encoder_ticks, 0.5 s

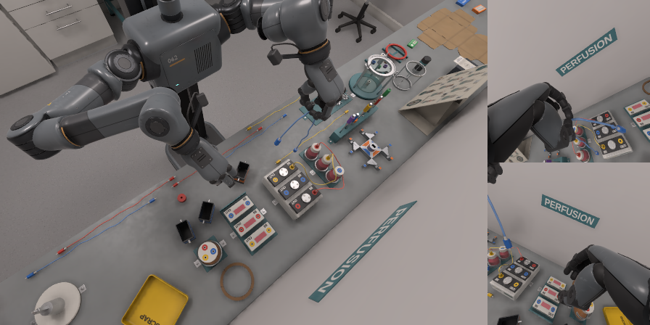R joints 61 85 -31 129 85 -74 68, 534 -165 1208, 0 31 -95, 100 0 0, 32, tips 16 23 124, 26 71 125, 6 71 124, -13 40 66. L joints 100 56 -56 102 77 -103 73, 581 78 1304, 0 0 -100, -99 -15 0, 0, tips 17 -36 107, 24 -49 109, 6 -45 65, -13 -42 58. Torso joints 664. Base. Camera 723 -298 1780, -27 29 -92, 63 77 6
2737,3020,1692,3513,3019,1208,2820,32,16,23,124,26,71,125,6,71,124,-13,40,66,3186,2681,1411,3211,2924,880,2879,0,17,-36,107,24,-49,109,6,-45,65,-13,-42,58,664,0,0,2048

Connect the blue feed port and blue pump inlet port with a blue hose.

2815,2870,1596,3526,2895,1144,2943,32,17,23,123,26,71,125,6,71,125,-13,40,66,3186,2682,1412,3213,2924,879,2879,0,18,-41,105,24,-45,106,6,-45,65,-13,-42,58,664,0,0,2048
